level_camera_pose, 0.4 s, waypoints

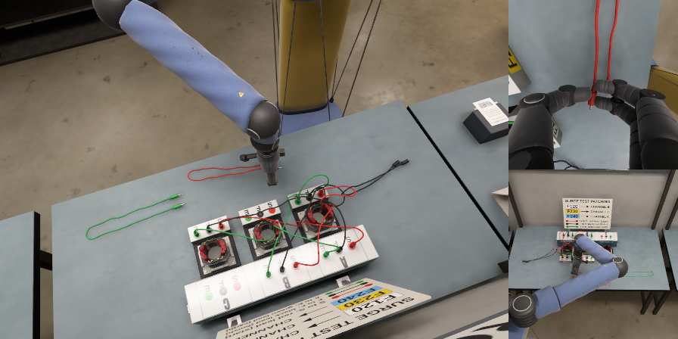R 14 948 500, 7 98 17, -8 -17 98, 3, tips 0 -14 159, 15 11 159, -15 12 160. Base. Camera 992, -4 89 46, 100 5 0
R504737375507598517492483598003t500500500i500500500m500500500 B500500500

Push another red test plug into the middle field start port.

R502732372533594500547484587000t500509495i500495498m500493496
